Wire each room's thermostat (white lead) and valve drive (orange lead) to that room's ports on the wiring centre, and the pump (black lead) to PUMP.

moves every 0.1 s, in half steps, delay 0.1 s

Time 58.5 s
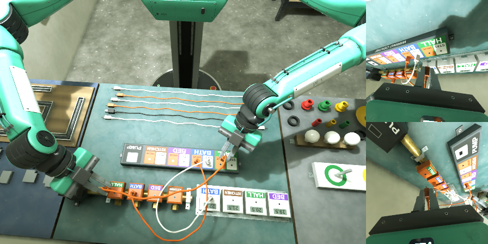C563 R446652274551582472548500587012e379593373 L533661298467582453582500443012e629590368

R500522503 L500520503
R500512503 L500510503
R500502503
L500500503
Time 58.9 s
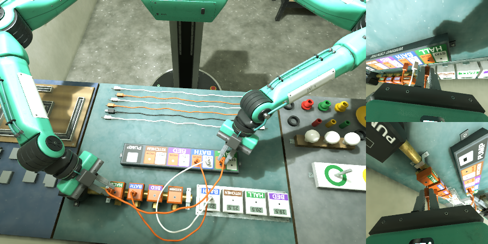C563 R446658274550582472548500587012e379596373 L533667298467582453582500443012e628593368

R500498503
hold
hold
R500502503499500502500 L500502500490498505500
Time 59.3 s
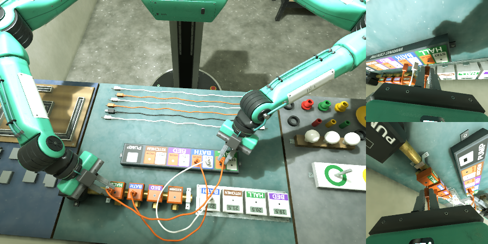C563 R446658274550582472548500587012e379596373 L533667298467582453582500443012e628593368

R500506503497500503500 L500504500484500510500
R502506504 L502508501488500508500
R503506503 L502508501495500503500
R499508502 L499510502
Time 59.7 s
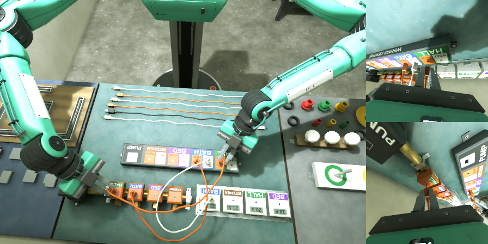C563 R446660275549582472548501588012e379596373 L533668298464577447582500443012e630597370

R499510502 L499510502
R499508502 L500508503
R500506503 L500506503
R500504503
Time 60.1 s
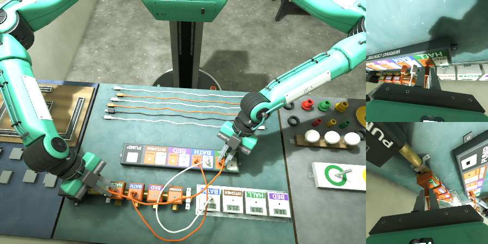C563 R446662274549582472548501587012e379597373 L533670298464577447583499444012e630598370

hold
hold
R500508503 L500496503500500500500
R499512502 L500490503
R499512502 L499488502
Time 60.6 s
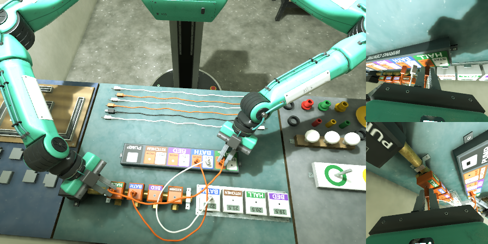C563 R446662274550582471548501587012e379598373 L533670298464576446583499444012e630598370

hold
L499502502
L500510500
L500514500
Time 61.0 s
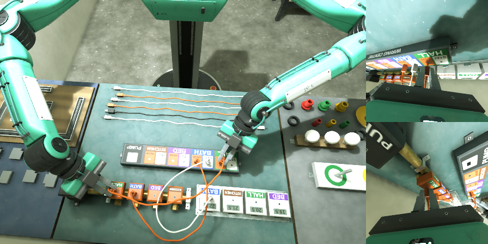C563 R446662275550582471548501588012e379598373 L533669298464576446583499444012e630598370

L499516502
R500516503 L499520502
R500524503 L499526502
R499532502 L499530502
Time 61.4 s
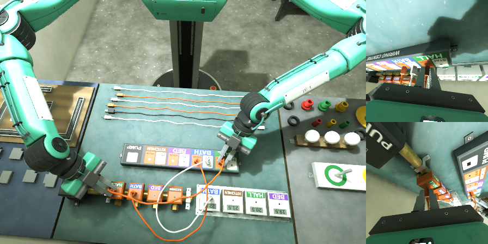C563 R446663275550582470549502587012e380599373 L533671298464575445583499444012e630600370

R499536502 L499536502e489506491
R499530502 L499532502e489502491
R499528502 L499528502e491502492
R499522502 L499522502e494502495
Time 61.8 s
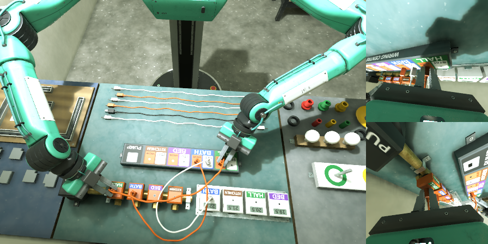C563 R446664275550581470549502587012e380600373 L533673298463575444583499444012e630600369

R499514502 L499514502e494500495
R499506502 L499506502
R499500502 L499500502
R499496502 L499496502
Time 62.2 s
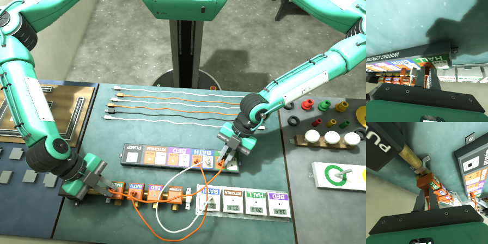C563 R446664274550582471548501588012e380599373 L533673298464576446583499444012e629599369

hold
L500494503
R499494502
hold
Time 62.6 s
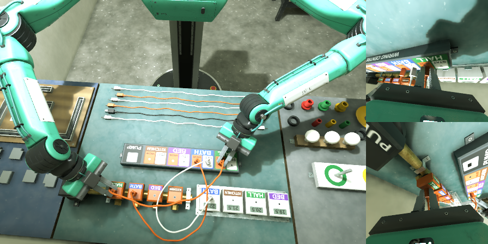C563 R446664274549582472548501588012e380599373 L533673298464577447583499444012e629599369

hold
hold
hold
hold
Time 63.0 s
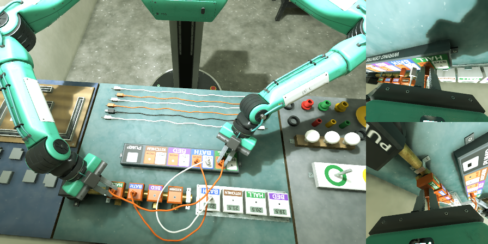C563 R446664274549582472548501588012e380599373 L533673298464577447583499444012e630599369

R500496503500500500500 L500498503500500500500
hold
hold
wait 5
R500498503500500500510 L500498503500500500510
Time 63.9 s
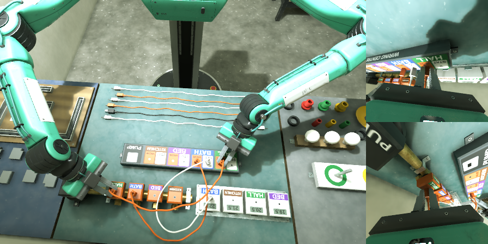C563 R446664274549583472548501588012e380599373 L533673298464577447583499443012e629599369

hold
hold
hold
R500498503
R493486508498500499500 L502490507
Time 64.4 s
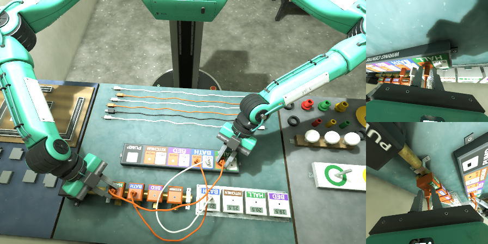C563 R446664274549583472548501588022e380599373 L533672298464577447583499444022e629598369

R485472511 L507478514
R473452519500500503500 L513464525500500497500
R468436528500500506500 L521456534502502494500
R470432535504498514500e481448515 L524454534507506485500e512480511
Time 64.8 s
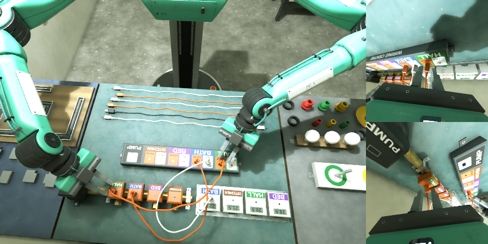C563 R442657277548583472548501588022e377596375 L535667301465577447582499443022e632597371

R476438540507494525500e496464502 L524456534511512475500e498446499
R486450544511492530500e506444500 L522462530513516469500e488432489
R489468546511494530497e510438498 L520466523515516468497
R492480552509494532500e510444501 L519472524518516468500
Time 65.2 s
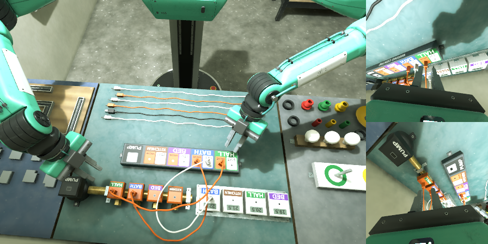C563 R437645286532593479544505590022e374582378 L540658308477588458575488435021e632584372

R495486557508492531500 L517466523516516469500
R494492559509492529500 L519466524516516469500
R494496559511494530500 L520464523515514468500
R494500559509494532500 L521466521515514468500
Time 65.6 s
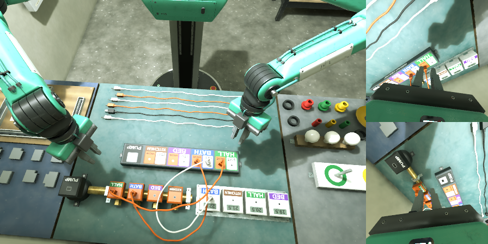C563 R436643297514598485539508592019e374576379 L544652312492595469565482426019e629578370

R495500557509492532500e519466493 L522468524515516468500
R494500556511494530500 L526474528516516469500
R495498557511494530500 L529482531516516469500e474470488
R494502559511494530500 L531498532513514469500e472476486
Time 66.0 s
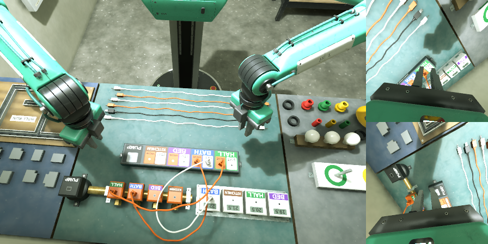C563 R435644310489599493531510595019e377567378 L550646318513597481549477416019e623569368

R494504556508494531500 L529508531513514469500
R492512554508492531500 L529518531515514468500
R494516553511492530500 L526522528515516468500
R493520547511494530500 L525526527516516469500
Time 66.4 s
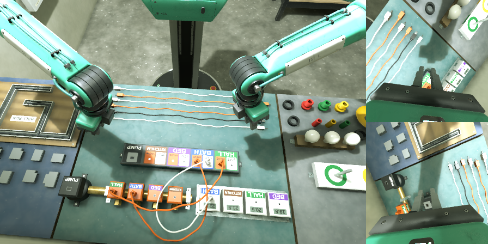C563 R434645320470595498525510596019e380564377 L555649323531594488536476410019e619566365

R495524546511494530500 L524526524516516469500
R495528546509494529500 L523526523513514469500
R493530544508494531500e543504471 L523526523513514469500
R494528543508494531500e550504470 L523524523516516469500
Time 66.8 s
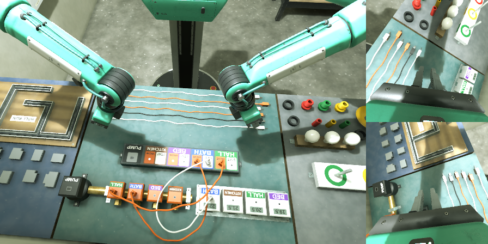C563 R433651329450587503518508598019e387564373 L560655328551586493520481404019e612567361

R496528541511494530500e550508470 L521524521516516469500
R496530541511494530500 L521528521515516468500
R496530541509492529500 L520528517513516469500
R496536541508492531500 L518532516513514469500e449520474
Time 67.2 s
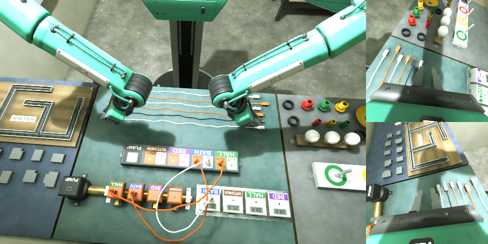C563 R431658338432573505512504599019e397565367 L565660332569573495505489401019e603569356

R496544539508494531500 L517536517515514471500e446524474
R497554531507496522500 L514542515513512476500
R499560526505498515500 L511546512507508485500
R500550518 L506538511
